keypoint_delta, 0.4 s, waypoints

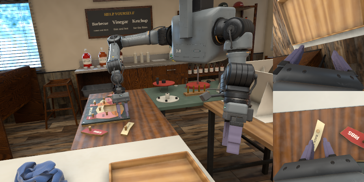R -104 401 996, 10 93 -35, -96 0 -28, 32. L 250 314 489, -21 93 -30, 29 35 89, 94. Base. Camera 487, -2 26 97, 100 7 0

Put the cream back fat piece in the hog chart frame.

R505520454510500510515500496 L500500500 B500500500
